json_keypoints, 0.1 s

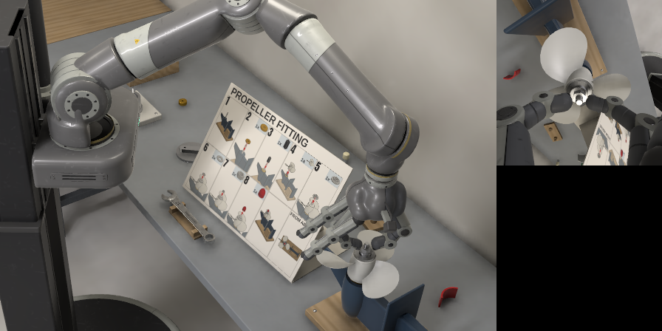R 642 -268 226, -1 0 -100, -100 -5 1, 18, tips 0 -22 158, 30 124 157, 0 19 160, -30 124 157. Base. Camera 318 -1370 1308, 6 78 -62, 100 -3 5
{"arm": {"points": [643.1, -267.4, 346.0, 660.9, -266.6, 225.8, 623.3, -268.4, 226.1], "thumb": [0.0, -21.6, 158.1], "index": [30.3, 124.0, 157.3], "middle": [0.0, 19.3, 159.8], "ring": [-30.3, 124.5, 157.0]}, "base": [0.0, 0.0, 0.000]}

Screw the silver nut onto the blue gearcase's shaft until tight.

{"arm": {"points": [643.1, -266.8, 346.1, 658.7, -258.1, 226.0, 625.7, -276.3, 226.3], "thumb": [0.0, -21.4, 158.2], "index": [30.3, 124.5, 157.6], "middle": [0.0, 19.4, 159.7], "ring": [-30.3, 123.5, 157.6]}, "base": [-0.2, 0.0, 0.000]}
